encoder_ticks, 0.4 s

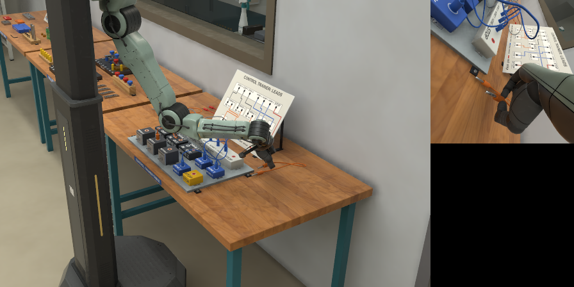R joints 56 26 72 45 -98 -129, 518 -377 63, 45 -17 -88, 34 94 -1, 1, tips 21 41 128, 24 68 131, 8 54 76, -13 52 68. Torso joints 651. Base. Camera -679 -1841 1078, 48 76 -44, 85 -53 1
2686,2339,2871,2566,936,576,1,21,41,128,24,68,131,8,54,76,-13,52,68,651,0,0,2048

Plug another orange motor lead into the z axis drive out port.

2678,2250,3135,2528,951,686,0,23,51,124,26,57,125,8,54,76,-13,52,68,651,0,0,2048
